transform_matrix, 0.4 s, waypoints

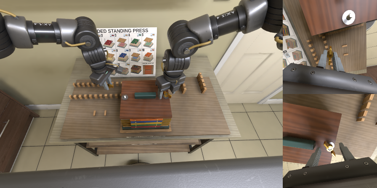R 464 -140 195, 0 0 -100, 36 -93 0, 60. L 539 138 177, 2 -5 -100, -87 48 -4, 19. Base. Camera 120 -4 728, 55 -3 -84, -6 -100 0
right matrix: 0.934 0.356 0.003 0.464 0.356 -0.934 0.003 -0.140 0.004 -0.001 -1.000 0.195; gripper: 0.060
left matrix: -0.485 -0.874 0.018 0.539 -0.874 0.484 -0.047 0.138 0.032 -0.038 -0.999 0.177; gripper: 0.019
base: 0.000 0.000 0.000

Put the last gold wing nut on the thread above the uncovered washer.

right matrix: 0.935 0.356 0.006 0.464 0.356 -0.935 0.003 -0.140 0.006 -0.001 -1.000 0.195
left matrix: -0.101 -0.995 0.001 0.486 -0.995 0.101 -0.025 0.060 0.025 -0.003 -1.000 0.230; gripper: 0.009
